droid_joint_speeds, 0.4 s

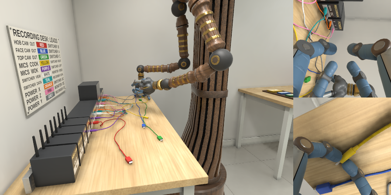R joints -12 -13 25 100 5 -89 -47, 426 -364 0, 0 0 -100, 83 56 0, 8, tips 0 -14 163, 146 0 157, 0 13 163, -145 0 158. L joints -52 -36 4 107 -115 -19 -13, 437 -2 176, 85 -50 -15, 46 56 69, 34, tips 0 27 179, 27 0 179, 0 -27 179, -27 0 179. Torso joints 601. Base. Camera 255 1334 436, 7 -97 -25, -100 -6 -3

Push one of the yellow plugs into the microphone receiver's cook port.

[0.00, 0.00, 0.00, 0.00, 0.00, 0.00, 0.00, 1.00, 0.000, 0.009, -0.004, -0.025, 0.000, 0.022, 0.000, -0.012, -0.006, 0.035, 0.000, 0.027, 0.00, 0.00, 0.00, 0.00, 0.00, 0.00, 0.00, 0.82, 0.000, 0.000, 0.000, 0.000, 0.000, 0.000, 0.000, 0.000, 0.000, 0.000, 0.000, 0.000, 0.000, 0.000, 0.000, 0.000]
